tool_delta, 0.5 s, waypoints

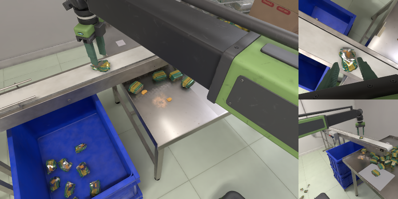R -193 452 570, 0 100 0, 32 0 95, 50. Camera 1327, -1 78 63, 100 1 0

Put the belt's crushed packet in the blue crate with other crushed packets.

R500500509500500500520
